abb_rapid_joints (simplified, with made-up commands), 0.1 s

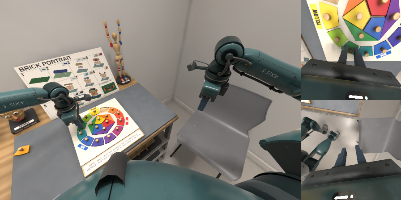R joints 62 69 -50 126 -90 106 9, 352 -291 205, 0 0 -100, 71 -70 -1, 28. L joints 91 43 -113 90 -89 68 -33, 495 242 53, 0 0 -100, -98 -18 0, 20. Torso joints 402. Base. Camera 108 -20 532, 69 -17 -71, -24 -97 0
T_ROB_R: MoveAbsJ [61.9,68.9,-50.4,126.3,-89.9,106.3,8.7], v10, fine, tool0;
T_ROB_R: g_MoveTo 28.0;
T_ROB_L: MoveAbsJ [90.8,43.2,-112.5,89.7,-89.4,68.2,-33.2], v10, fine, tool0;
T_ROB_L: g_MoveTo 19.8;
Set_torso [401.8];
Set_base [0.0,0.0,0.0];

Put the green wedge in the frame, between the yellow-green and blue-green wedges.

T_ROB_L: g_MoveTo 26.3;
